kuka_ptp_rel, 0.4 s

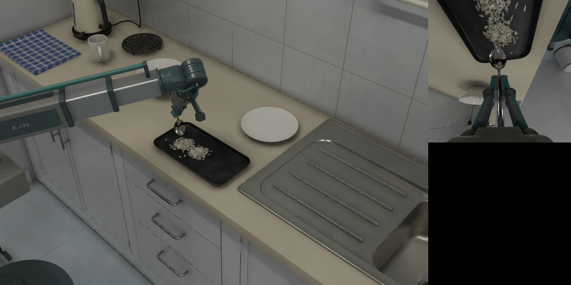R joints 33 97 113 114 27 -108 -109, 635 -266 120, 7 48 -88, -99 14 0, 5. Torso joints 557. Base. Camera -259 -1325 1131, 55 54 -64, 69 -72 -2

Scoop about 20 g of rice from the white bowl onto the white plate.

PTP_REL {A1 -9.17, A2 2.92, A3 -8.2, A4 -8.3, A5 -12.65, A6 2.21, A7 -0.78}
GRIP(0.0)
